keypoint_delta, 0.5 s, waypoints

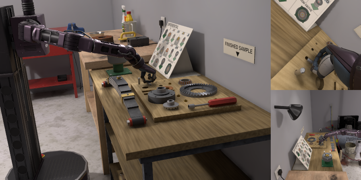R 38 488 1605, 0 100 0, 97 0 23, 0, tips 16 32 88, 17 42 89, 6 37 53, -8 36 47, -18 35 42. Base. Camera 514, -2 31 95, 100 7 0

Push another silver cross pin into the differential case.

R500504500492501497505501501t500491502i501508502m500500500r500499500l501499501 B500500500
